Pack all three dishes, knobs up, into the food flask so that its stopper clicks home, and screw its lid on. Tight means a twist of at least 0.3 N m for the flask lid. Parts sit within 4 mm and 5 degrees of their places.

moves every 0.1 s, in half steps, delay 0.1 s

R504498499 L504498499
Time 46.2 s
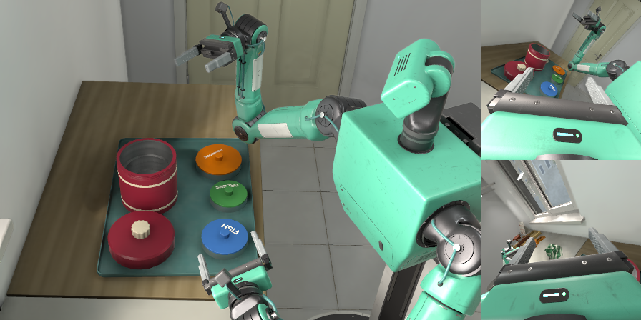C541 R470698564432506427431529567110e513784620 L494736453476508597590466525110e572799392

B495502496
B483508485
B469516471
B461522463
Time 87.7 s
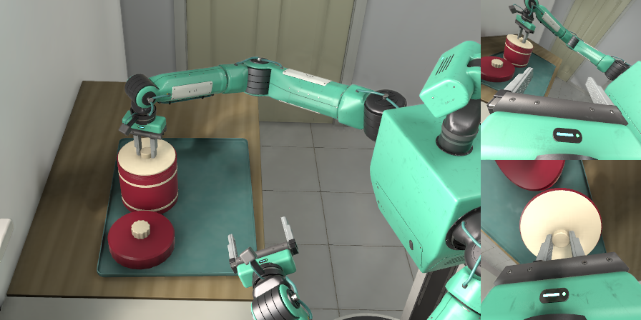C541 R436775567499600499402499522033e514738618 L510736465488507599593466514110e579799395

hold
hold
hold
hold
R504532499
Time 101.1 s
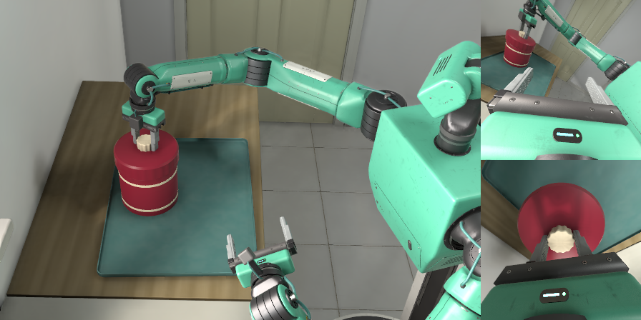C541 R436767568499600500585501448050e514730619 L510736465488508599593466514110e579799395

R504500501500518498516
hold
hold
hold
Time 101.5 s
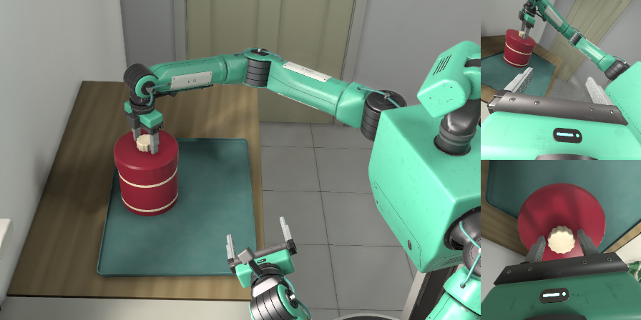C541 R436767568499600500573501431066e514730618 L510736466488508599593466514110e579799395

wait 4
R503498497
hold
hold
R502496498500470500500
R502494498500438500500
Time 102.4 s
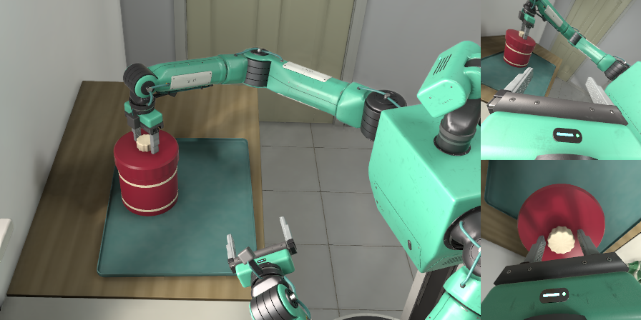C541 R436767568500600500574500433066e514730618 L510736466488508599593466514110e579799395

R503494497500412500500e495490497
R504496499500396500500
R504496499500388500500
R504498499500386500500
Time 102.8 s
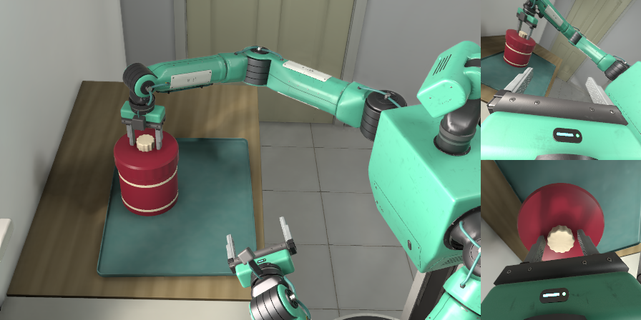C541 R436767568500600500600500493066e514729618 L510736465488508599593466514110e579799395

R502498500500388500500
R502498500500386500500
R503496497500388500500
R503496497500388500500
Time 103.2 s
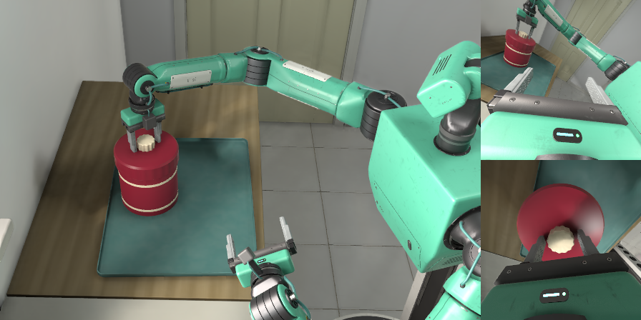C541 R436767568500600500573500568066e514729618 L510736466488508599593466514110e579799395

R504498499500386500500
R502498500500386500500
R502498500500386500500
R503496497500388500500e495494497
